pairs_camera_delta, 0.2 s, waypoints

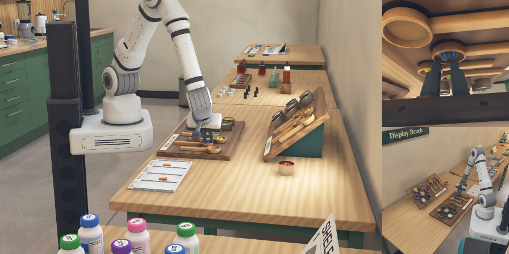R 60 37 1749, 16 55 82, -97 -5 22, 14. Base. Camera 541, -1 -97 -26

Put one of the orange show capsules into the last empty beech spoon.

position x=-11 y=-12 z=-28 rotation rx=-0.6 ry=-0.4 rz=+0.3
